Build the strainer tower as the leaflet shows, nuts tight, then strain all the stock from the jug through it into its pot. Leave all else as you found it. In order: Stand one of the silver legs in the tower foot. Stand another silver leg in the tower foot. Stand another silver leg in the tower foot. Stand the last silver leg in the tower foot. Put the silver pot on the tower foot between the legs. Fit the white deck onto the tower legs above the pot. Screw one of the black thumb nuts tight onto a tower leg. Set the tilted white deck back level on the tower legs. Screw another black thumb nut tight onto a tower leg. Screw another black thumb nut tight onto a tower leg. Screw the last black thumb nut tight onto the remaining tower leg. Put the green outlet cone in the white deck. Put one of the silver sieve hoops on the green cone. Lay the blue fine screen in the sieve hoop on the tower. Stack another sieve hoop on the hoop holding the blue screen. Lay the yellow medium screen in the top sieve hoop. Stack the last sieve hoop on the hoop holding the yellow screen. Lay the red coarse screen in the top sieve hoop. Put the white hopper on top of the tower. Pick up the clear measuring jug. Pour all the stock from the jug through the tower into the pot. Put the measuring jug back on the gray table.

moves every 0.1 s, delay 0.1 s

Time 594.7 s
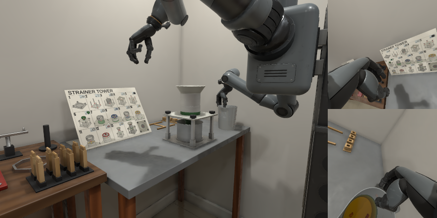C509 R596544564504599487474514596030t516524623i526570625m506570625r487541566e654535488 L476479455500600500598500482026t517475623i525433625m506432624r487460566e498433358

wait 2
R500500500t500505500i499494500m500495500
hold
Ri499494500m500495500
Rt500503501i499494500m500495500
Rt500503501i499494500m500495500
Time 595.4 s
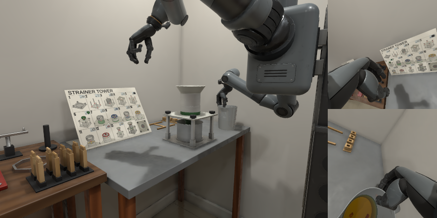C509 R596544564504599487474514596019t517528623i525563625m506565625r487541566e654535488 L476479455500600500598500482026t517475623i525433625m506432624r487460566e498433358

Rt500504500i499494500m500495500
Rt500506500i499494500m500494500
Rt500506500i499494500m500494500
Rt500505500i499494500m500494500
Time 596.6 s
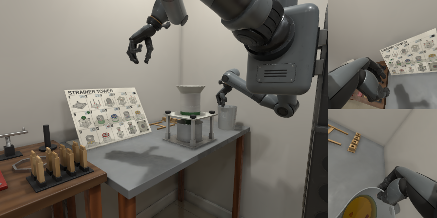C509 R594544564505599487466514593000t516538623i524551625m506551624r487541564e654535488 L476479455500600500598500482026t517475623i525433625m506432624r487460566e498433358

R492499496500483501500m500489494
R491499496500482501500r500500497
R492499495499483500500
R493499495499483500500
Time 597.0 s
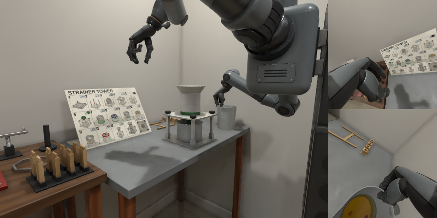C509 R591544562508599489444513582000t516539623i524552625m506551624r487541560e656533490 L476479455500600500598500482026t517475623i525433625m506432624r487460566e498433358

R493499494500482500500i498482492r500501498
R492499494500483500500
R492499493500483500500
R492499492499482500500r500501498
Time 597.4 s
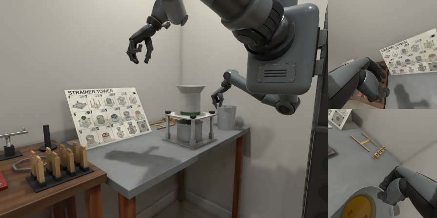C509 R588544559511599492425514564000t517539623i524552625m506551624r487542558e658532492 L476479455500600500598500482026t517475623i525433625m506432624r487460566e498433358

R492499490499482500500
R493499490500484500500
R494499491500485500500
R495499492499487500500
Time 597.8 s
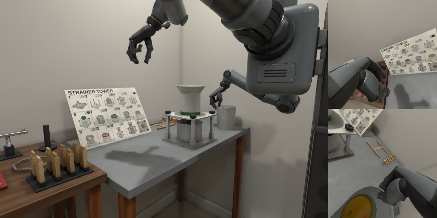C509 R584544556513599495411514543000t517539623i524552625m506551624r486542556e659530494 L476479455500600500598500482026t517475623i525433625m506432624r487460566e498433358

R496499493499490500500
R498499496500494500500
R499499498500497500500
hold
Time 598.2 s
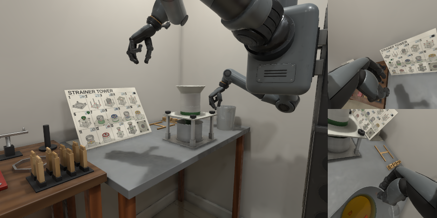C509 R583544553513599496406514531000t517539623i524552625m506551624r486542556e660529495 L476479455500600500598500482026t517475623i525433625m506432624r487460566e498433358

hold
hold
hold
hold
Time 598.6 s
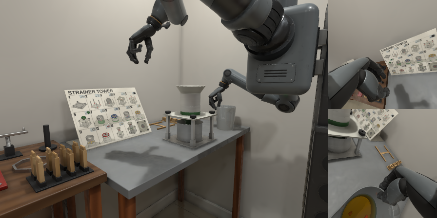C509 R583544553513599496406514530000t517539623i524552625m506551624r486542556e660529495 L476479455500600500598500482026t517475623i525433625m506432624r487460566e498433358

hold
hold
hold
Rt502514495i499490497m500495498
Rt501500500i500499500m500499500
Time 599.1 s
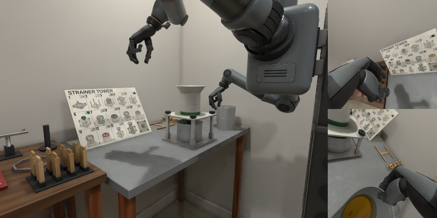C509 R583544553513599496406514530000t517539623i524552625m506551624r486542556e660529495 L476479455500600500598500482026t517475623i525433625m506432624r487460566e498433358

Rt500499500i500501500m500501500
Rt500499500i500502500m500502500
Rt500499499i500505500m500502499
Rt500498500i500504500m500503500
